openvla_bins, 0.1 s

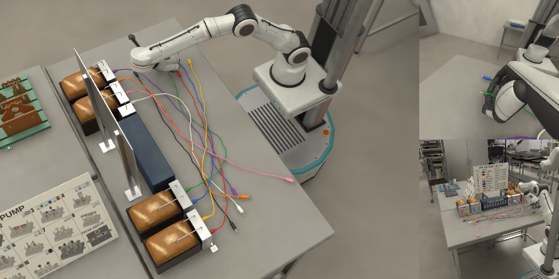R -218 -345 1997, -25 13 96, 87 -41 28, 0, tips 25 52 154, 27 79 155, 9 61 95, -14 58 85, -30 57 76. Base. Camera 1583, 4 -51 -86

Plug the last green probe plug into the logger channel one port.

133 136 115 126 124 122 0 128 128 128 128 128 128 128 128 127 128 128 127 128 128 127 128 128 128
